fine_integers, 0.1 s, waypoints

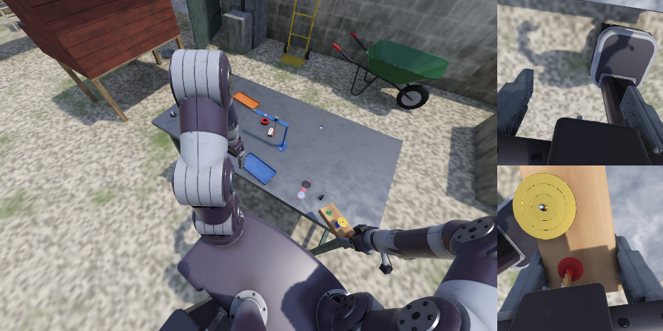R 348 -185 979, 13 28 -95, 89 -46 -1, 70. L 295 357 1106, 0 0 -100, 0 -100 0, 94. Base. Camera -2 44 1725, 43 32 -84, 61 -80 0
34814,-18535,97907,-25123,-15322,-3878,6972,29453,35686,110552,31397,-6,-47,9400,0,0,0

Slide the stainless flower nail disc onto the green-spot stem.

34655,-18656,98107,-25088,-15301,-3948,5978,29294,35565,110552,31406,0,-18,9400,0,9,-2
